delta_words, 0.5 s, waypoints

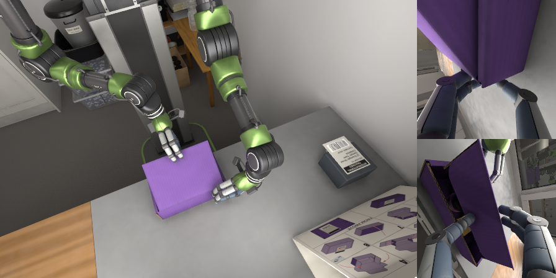R -150 611 355, 40 58 -71, 3 -78 -62, 43, tips 0 -29 145, 12 29 146, -12 33 146. L -20 707 239, -75 62 -24, 59 79 18, 13, tips 0 15 145, 12 -15 147, -12 -15 147. Base. Camera 753, -7 83 56, 100 8 0

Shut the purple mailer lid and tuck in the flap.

R left 4 down 14 away 8 tipaway 4 close 27t500507499i500494500m500490499 L right 0 open 1t500500500i500500500m500499500
